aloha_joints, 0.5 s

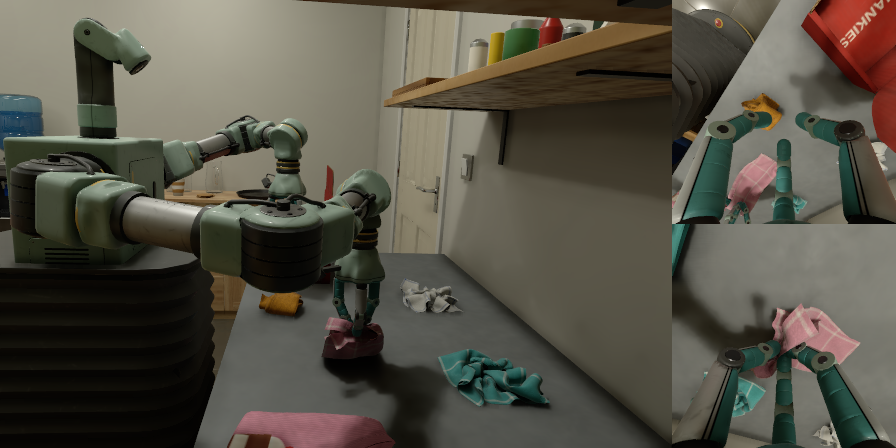R joints 85 30 -82 98 -134 119 118, 507 -128 99, 0 0 -100, 1 100 0, 0, tips 0 -13 147, 5 2 147, -5 3 147. L joints 115 58 -102 128 -109 108 105, 374 261 186, 0 0 -100, 34 94 0, 33, tips 0 24 147, 21 -12 147, -21 -12 146. Torso joints 308. Base. Camera 386 -898 443, 10 98 -20, 100 -9 4
[2.013, 1.006, -1.786, 2.240, -1.896, 1.884, 1.824, 0.23, 0.000, 0.024, 0.147, 0.021, -0.012, 0.147, -0.021, -0.012, 0.146, 1.487, 0.523, -1.428, 1.717, -2.332, 2.072, 2.061, 0.00, 0.000, -0.013, 0.147, 0.005, 0.002, 0.147, -0.005, 0.003, 0.147, 0.308, 0.000, 0.000, 0.000]

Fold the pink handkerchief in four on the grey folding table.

[2.017, 1.016, -1.788, 2.241, -1.897, 1.888, 1.815, 0.23, 0.000, 0.024, 0.147, 0.021, -0.012, 0.147, -0.021, -0.012, 0.147, 1.540, 0.501, -1.419, 1.717, -2.307, 2.117, 2.064, 0.09, 0.000, 0.004, 0.138, -0.017, -0.010, 0.131, 0.016, -0.010, 0.131, 0.308, 0.000, 0.000, 0.000]
